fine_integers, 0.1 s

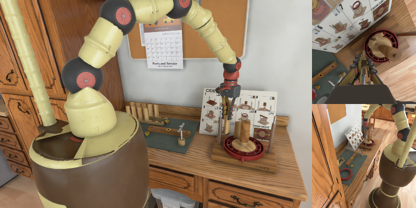R 624 -336 199, -1 2 -100, -43 -90 -1, 11. Base. Camera -343 -541 699, 76 52 -39, 53 -84 -9
62432,-33604,19917,-30506,6878,147,1110,0,0,0

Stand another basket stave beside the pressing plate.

62203,-36350,18972,-30709,6166,4,729,6,13,0
